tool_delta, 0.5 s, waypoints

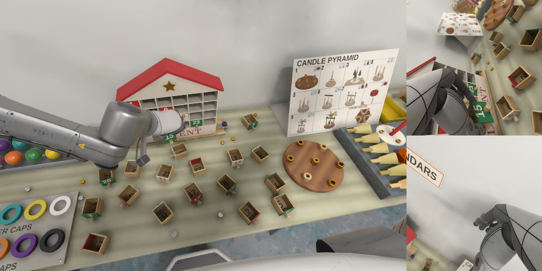R 224 78 500, 0 100 0, -18 0 98, 104, tips 9 -10 133, 25 112 135, 7 113 135, -11 113 131. L -110 507 384, -21 91 36, -87 -1 -49, 25, tips 14 -21 134, 16 -76 135, 7 -49 68, -11 -46 60. Base. Camera 659, 0 80 60, 100 0 0

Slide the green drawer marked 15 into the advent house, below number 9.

R500500500 L489489504507503514485t500485497i501514497m500501501r500501500 B500500500
